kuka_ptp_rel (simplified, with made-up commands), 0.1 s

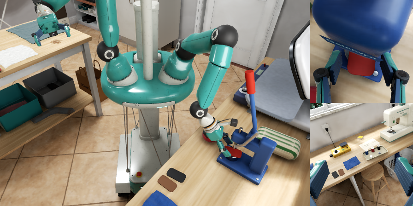R joints 74 -30 131 73 90 68, 312 -341 498, 91 39 -17, 36 -92 -15, 96. L joints 4 48 118 79 -55 154, 492 337 67, 24 60 -76, 93 -38 -1, 59. Torso joints 578. Camera 1116 -3 858, -76 3 -64, 4 100 0

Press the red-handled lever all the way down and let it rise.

L: PTP_REL {A1 -0.96, A2 -0.13, A3 0.56, A4 0.66, A5 -0.30, A6 0.47}
